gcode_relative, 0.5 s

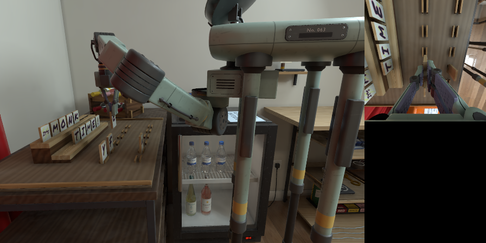R 595 47 1034, -1 0 -100, -96 -29 1, 7. Base. Camera 143 730 1200, 24 -94 -26, -97 -25 0

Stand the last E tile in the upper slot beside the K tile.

G91 G1 X102.2 Y-61.0 Z8.9 A0.0 B0.0 C0.0 S0.1
